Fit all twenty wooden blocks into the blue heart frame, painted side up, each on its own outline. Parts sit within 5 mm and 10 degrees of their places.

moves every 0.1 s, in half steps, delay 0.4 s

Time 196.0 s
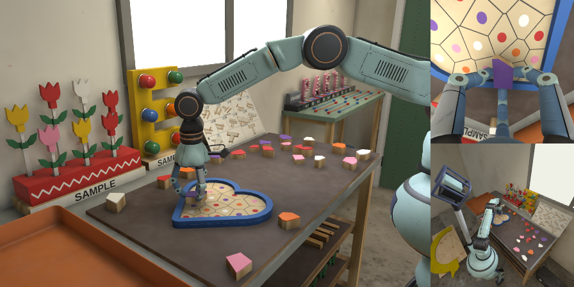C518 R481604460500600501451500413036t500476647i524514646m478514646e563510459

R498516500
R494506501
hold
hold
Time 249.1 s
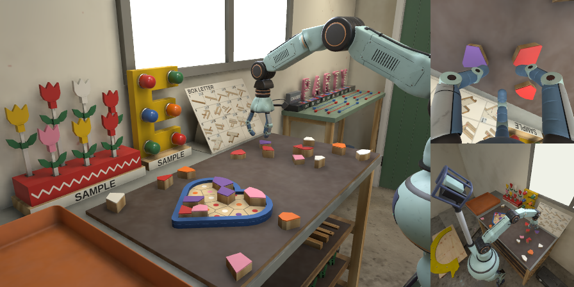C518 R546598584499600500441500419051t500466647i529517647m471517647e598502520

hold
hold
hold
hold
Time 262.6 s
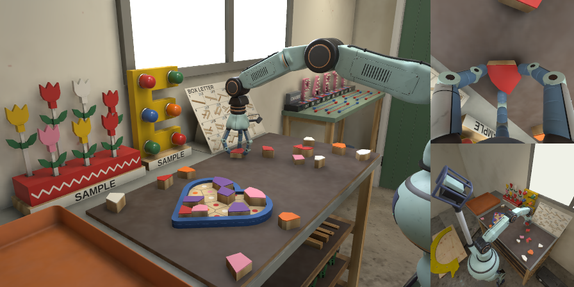C518 R519609565499600501472500404055t500464647i533518647m470517646e583517514

R504478404500566498500
R504484404500568498500
R504486404498568499500
R506490402498568500500m505500499
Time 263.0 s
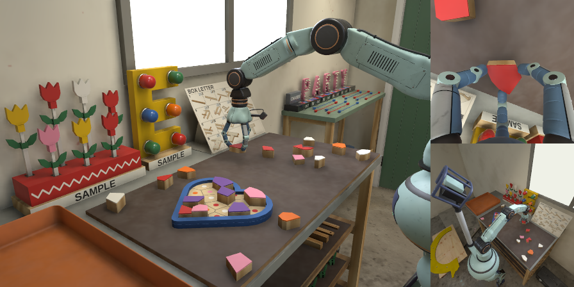C518 R519599552499600501432500427055t500464647i533518647m471517646e585502506

R506492402498568500500
R504494404498566499500
R504494404500566498500
R504496404500566500500
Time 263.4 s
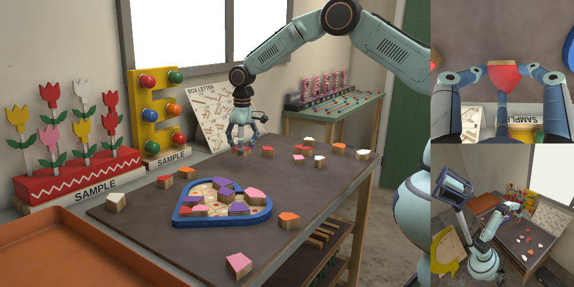C518 R520596531499600501405499469055t500464647i533518647m471517646e587489495

R504498403498568500500
R504500403498568500500
R504502404498566499500
R504502403498568500500
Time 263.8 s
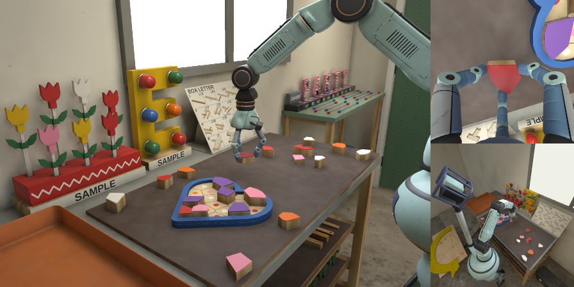C518 R521594510499600501402499518056t500464647i533518647m471517646e589482485

R506504402500568500500
R506508402500568500500
R504510404498568500500
R504510413498566500500
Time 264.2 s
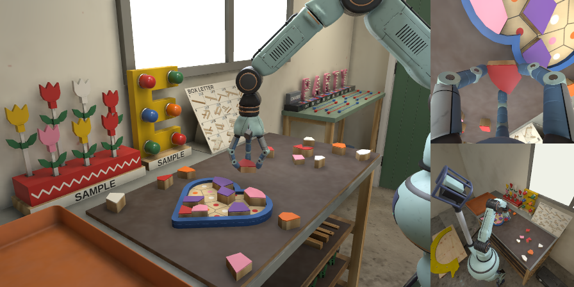C518 R522594489499600501423499563056t500464647i533518647m471517646e590478475

R504512419498566500500
R503516434500562500500
R503516450500554500500
R501512469498540500500
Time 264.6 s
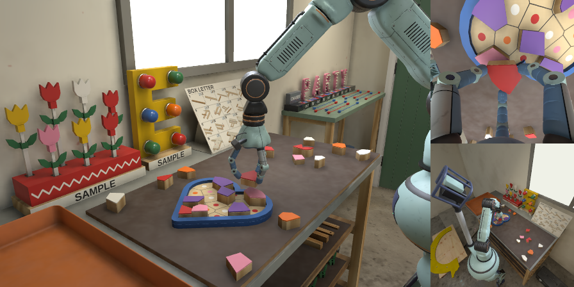C518 R523596467499600501463499593056t500464647i533518647m471517646e589476466

R500508484498524500500
R501506494498512500500
R500502498
hold
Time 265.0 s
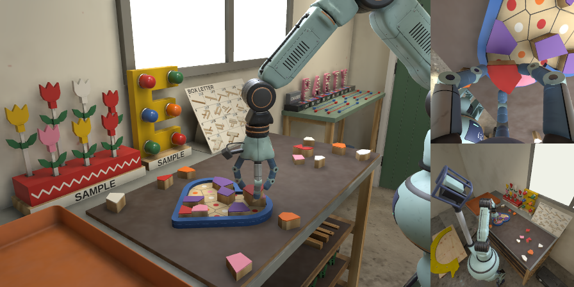C518 R524599452499600501508499600056t500464647i533518647m471517646e588477459

hold
hold
R502500500500502500500
R501506498
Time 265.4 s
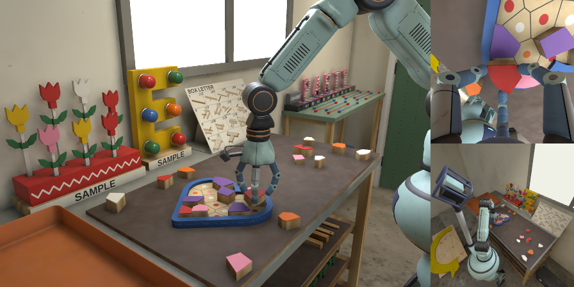C518 R524600450499600500520500598056t500464647i533518647m471517646e587478458

R500510500
R500510502
R501506504
R500506502
R500510500
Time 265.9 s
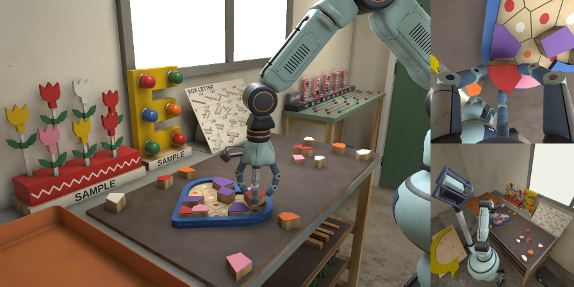C518 R524601450499600500520500598056t500464647i533518647m471517646e587478458

R498518500
R500524500
R500522500
R500518500
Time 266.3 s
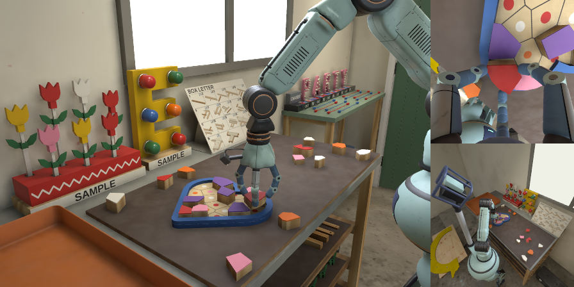C518 R524603450499600500520500598056t500464647i533518647m471517646e586479458

R500510500
hold
R500500500
hold
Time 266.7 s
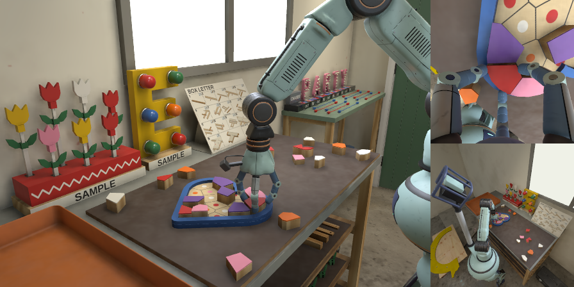C518 R524607450499600500520500598056t500464647i533518647m471517646e584481458

Rt500503499i494496498m503500500
Rt500501500i498499500m501500500
Rt500499500i501500500m499500500
Rt500497500i503501500m497502500
Rt500495500i504502500m496503500
Rt500494500i504503500m495503500
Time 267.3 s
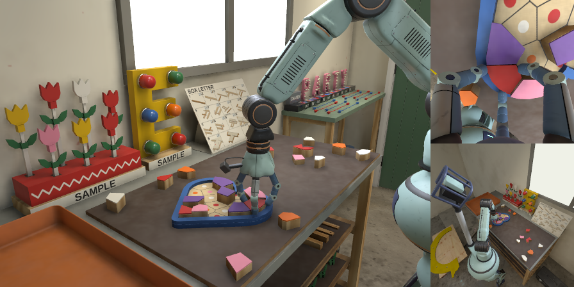C518 R524608450499600500520500598056t500464646i533518647m471518646e583482458

Rt500496500i501501500m496502500
hold
R500498500i499500500
R500488500
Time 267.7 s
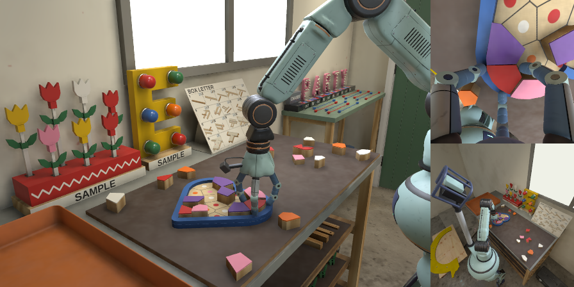C518 R524608450499600500520500598064t500460647i536520647m467520646e583482458

R499472496t500505500i495498500m504497500
R496454484502490500500
R492444465502476500500t500505500i495497500
R483456434500458500500i497498499m503499499
R477478411500442498500t500506499i493496498m507496498
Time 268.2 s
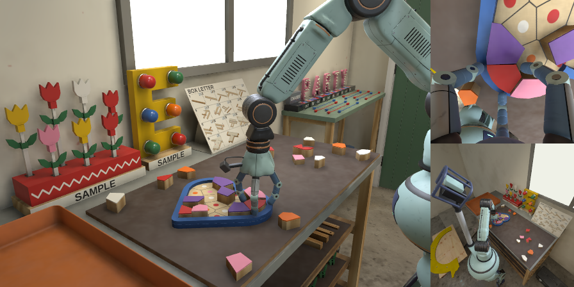C518 R524607450499600500520500598068t500457647i537521647m464521646e584481458

R472494398500434498500t500502500i497498500m502499500
R474502395500434500500t500505499i494496499m505497499
R474508397500434500500t500498500i502501501m497501501
R474514397498434500500i503502501
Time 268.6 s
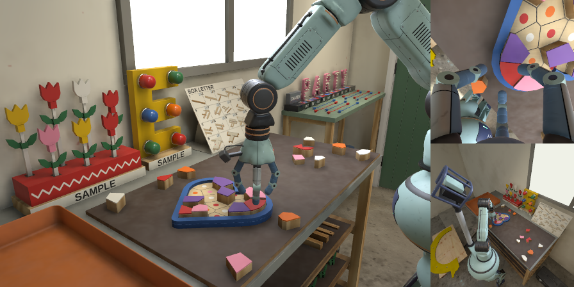C518 R522597442499600501503500600058t500463647i532519647m468518646e587477454

R473522404498434500500m497502501
R475528411498436500500
R481532426500440500500
R488532447500446500500
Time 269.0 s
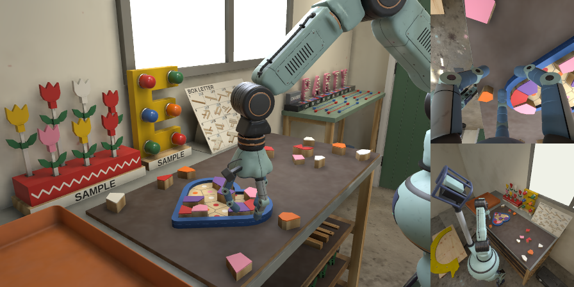C518 R517597420500600501455499589048t500467646i527515646m472516645e583483443

R492526467498460500500
R494518485498478500500
R499508494498490500500
R500502498
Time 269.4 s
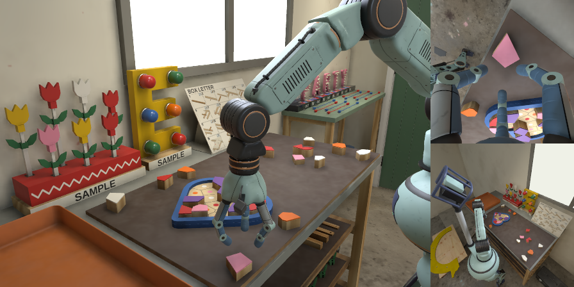C518 R512602401500600501419499558055t500464646i530518647m470518646e578493432

R500500500
hold
hold
R498502499
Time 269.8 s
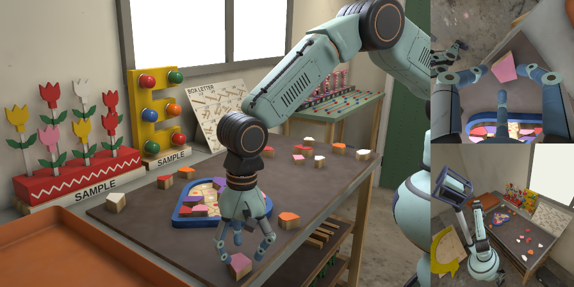C518 R511606396500600500408499540055t500464646i530518647m470518646e577498429

R496506499
R494512499
R496514499
R498514500
R500514500
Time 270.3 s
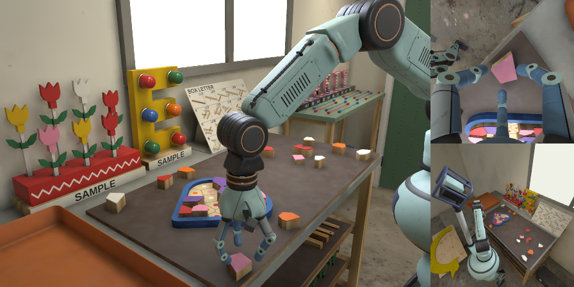C518 R510607396499600500408499540055t500464646i530518647m470518646e576498429

R500512500
R500508500
hold
hold
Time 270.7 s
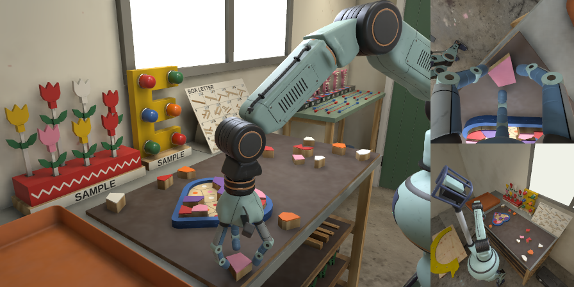C518 R509609396500600500408500540055t500464646i530518647m470518646e575500429

R500500500t500504501i495497500m504498501
hold
Rt500505500i495497500m504497500
Rt500506500i495497500m505497500
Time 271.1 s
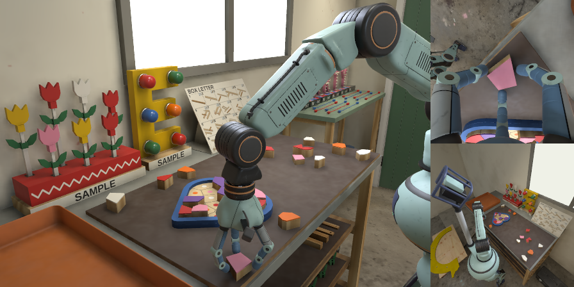C518 R509611396499600500408499540055t500464646i530518647m470518646e575501428

Rt500506500i495497500m505497500
Rt500502499i498499499m503498499
Rt500504498i494496497m507496497
Rt500506497i492495496m508495496
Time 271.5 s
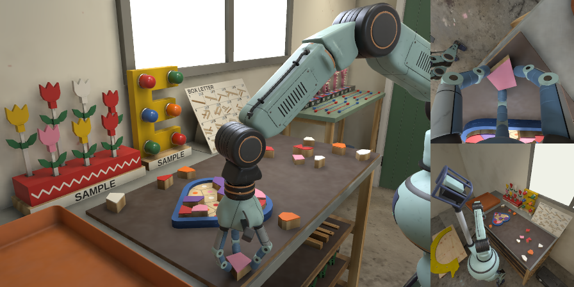C518 R509611396499600500408499540045t500469647i526515647m473515647e575501428

hold
hold
Ri493497498
hold
hold
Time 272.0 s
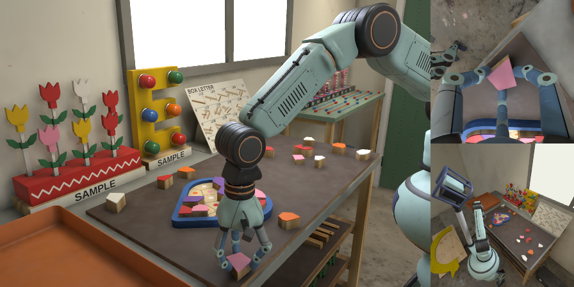C518 R509611396499600500408499540042t500470647i524514646m475515647e575501428

R500482500502492500500
R499462504502482500500
R492440528503468497500
R487430558505458495500
R480438589503454495500
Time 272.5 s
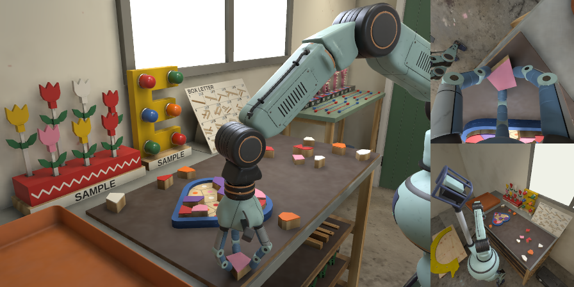C518 R509611396499600500408499540042t500470646i524514646m475515646e575501428

R476456608503452493500
R474472619504452493500
R472482619504454493500
R471490622504452493500
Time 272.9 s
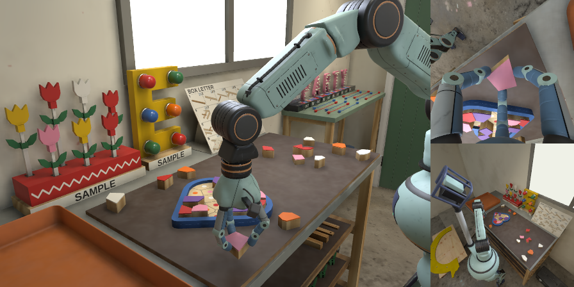C518 R508600402501600503402500519042t500470646i524514646m475515646e577496432

R471494624503452493500
R473500623503452493500
R473504621502454491500
R473510621502452491500i494496498m506495498
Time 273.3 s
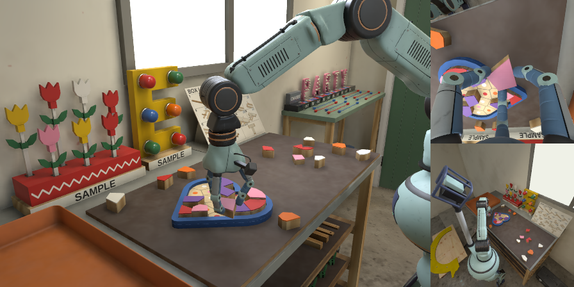C518 R503592427504600506401505484042t500470646i524514646m475515646e576493444

R473514615502454491500
R476520600503456493500
R482524580503462493500
R488522552503472495500
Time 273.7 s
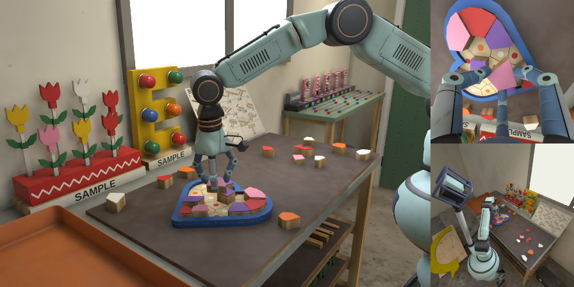C518 R497592454507599509414511450042t500470646i524514646m475515646e572497456

R494516528501484496500
R496508511500492498500
hold
R500500500502500501500
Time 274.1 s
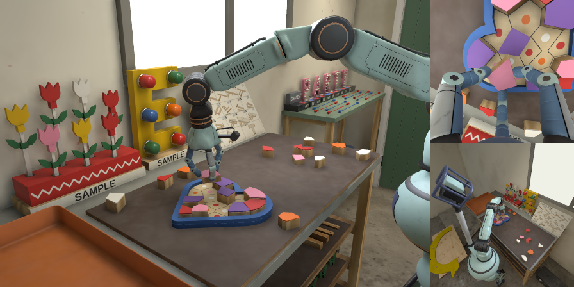C518 R492596476510599513435516426042t500470646i524514646m475515647e568506465

hold
hold
R500508500
R502518500
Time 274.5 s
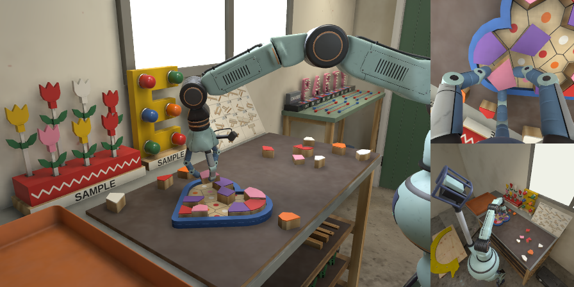C518 R491598480511598514442517421042t500470646i524514646m475515647e566509467

R502528500
R500532500
R500530500
R500524500
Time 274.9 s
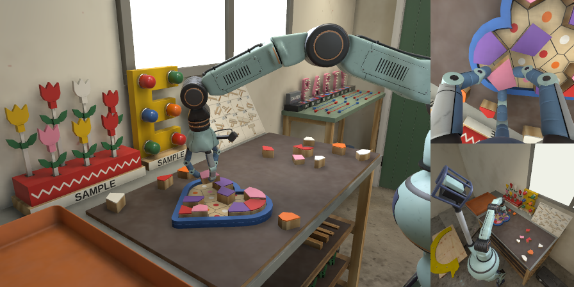C518 R491599480510598515441518421042t500470646i524514646m475515647e567509467

R502512501
R505504503498500500500
hold
hold
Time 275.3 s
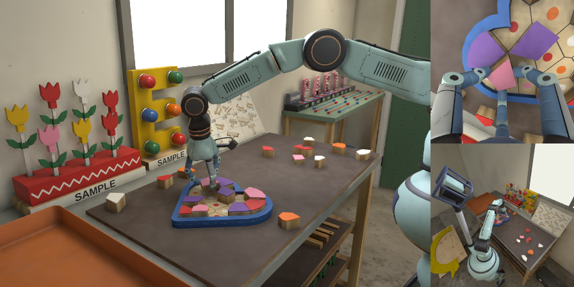C518 R491605480510598515441518421042t500470646i524514646m475515647e565512467

hold
Rt500503499i497498499m503497499
Rt500501500i499500500m501500500
Rt500498500i502501500m498501500
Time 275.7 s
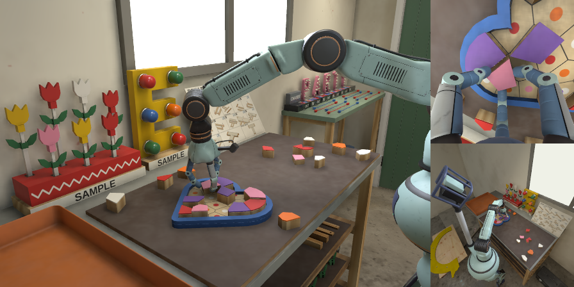C518 R492607481510598514441517421042t500470646i524514646m475515647e565512467

Rt500496500i504502500m497502500
hold
Ri503502500m497501500
Ri502501500
hold
R501500504
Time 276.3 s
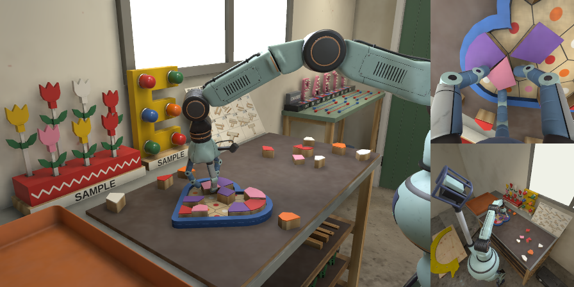C518 R492607481510598514441517421048t500467646i527516647m472516647e565512467

R502500510
R505498511
R504500509
R503500505
R500498502
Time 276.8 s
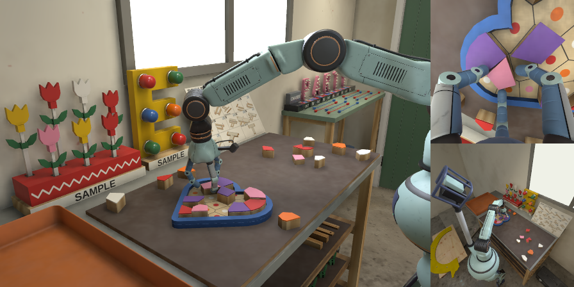C518 R492607481510599514441517421052t500466646i529517647m470517647e565512467

R500492500
R500488500
R500484500
R500484500
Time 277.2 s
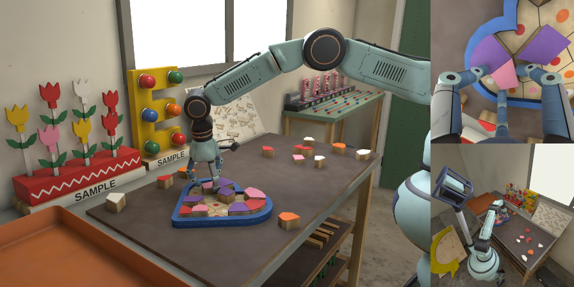C518 R492607483510599514441517421052t500466646i529517647m470517647e566511468

R500490500
R500496500
hold
hold
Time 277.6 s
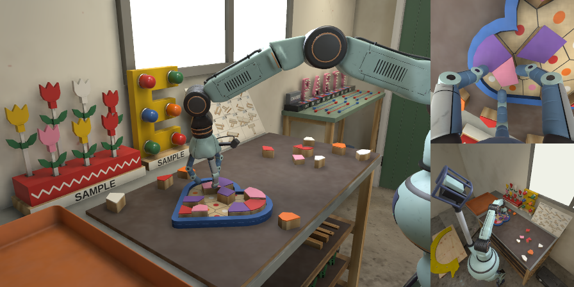C518 R492604483510599514441517421052t500466646i529517647m470517647e566510468

R500482500500502500500i499500500m501500500
R508466506500504502500t500503499i495497498m506497498
R535462535499508502500t500503500i498499500m503499500
R561468568499512502500t500503500i496498499m504498499
R578476589499514504500t500501501i501500501m499500501
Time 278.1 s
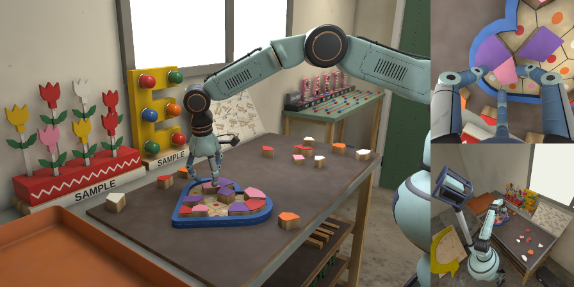C518 R493603483510598514441517421052t500466646i529517647m470517647e567509468

R585484593499514504500
R585490593499514502500
R583494592499514502500
R583496594499514502500
